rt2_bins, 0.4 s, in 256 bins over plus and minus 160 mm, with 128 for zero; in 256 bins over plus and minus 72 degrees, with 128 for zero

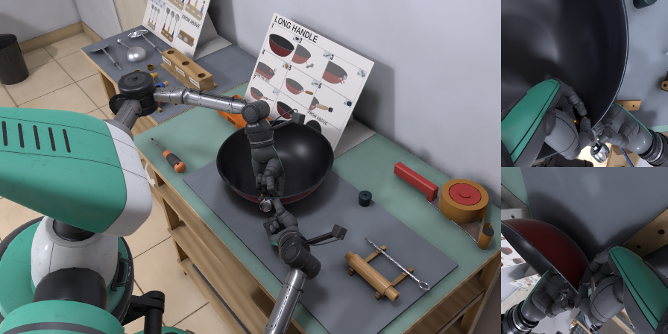R 485 219 84, -31 91 28, 14 33 -93, 0, tips 18 36 107, 19 55 108, 6 45 63, -10 43 56, -22 41 51. L 486 223 83, -12 -92 -38, -28 -34 90, 0, tips 18 -35 106, 19 -55 108, 6 -43 66, -10 -40 59, -21 -40 53. Base. Camera 425 -585 952, 1 73 -68, 99 -9 -8

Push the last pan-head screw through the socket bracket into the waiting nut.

0 128 128 128 128 128 128 254 128 128 128 128 128 128 128 128 128 128 128 128 128 128 128 129 127 128 125 107 120 255 128 126 127 128 130 128 128 127 126 128 128 128 128 127 127 128 128 128
